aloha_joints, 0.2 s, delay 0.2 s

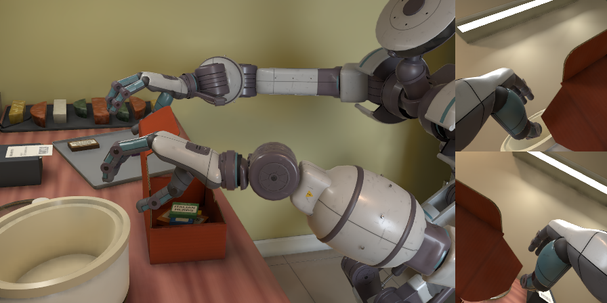R joints 117 39 -72 106 13 -57 69, 931 -33 214, 72 15 -68, 67 15 73, 59, tips 22 18 153, 30 97 155, 6 98 155. L joints 96 57 -41 91 65 -28 8, 966 354 217, 70 -26 -67, -62 23 -75, 58, tips 21 -19 153, 30 -97 155, 6 -97 155. Torso joints 278. Base. Camera 1052 1158 613, -28 -88 -37, -96 28 5
[1.682, 0.988, -0.718, 1.597, 1.129, -0.484, 0.144, 0.49, 0.021, -0.019, 0.153, 0.030, -0.097, 0.155, 0.006, -0.097, 0.155, 2.039, 0.673, -1.260, 1.852, 0.219, -0.991, 1.212, 0.50, 0.022, 0.018, 0.153, 0.030, 0.097, 0.155, 0.006, 0.098, 0.155, 0.278, 0.000, 0.000, 0.000]

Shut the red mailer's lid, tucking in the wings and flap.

[1.678, 0.987, -0.715, 1.598, 1.119, -0.482, 0.150, 0.49, 0.021, -0.019, 0.154, 0.030, -0.097, 0.155, 0.006, -0.098, 0.155, 2.035, 0.666, -1.258, 1.836, 0.211, -0.979, 1.210, 0.49, 0.022, 0.018, 0.153, 0.030, 0.097, 0.154, 0.006, 0.097, 0.154, 0.278, 0.000, 0.000, 0.000]
